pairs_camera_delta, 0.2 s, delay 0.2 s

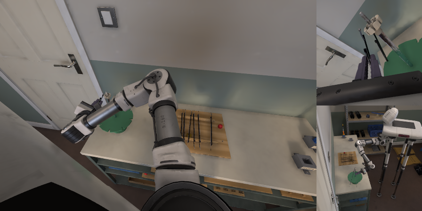R -309 -16 678, 1 -52 86, 82 50 29, 8. Base. Head 30 47. Camera 708, 0 -68 -73

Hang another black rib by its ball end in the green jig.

position x=+10 y=+4 z=+1 rotation rx=+0.0 ry=+0.4 rz=-0.4 grip=-8 | base forward=+0 left=+0 turn_left=+0.0
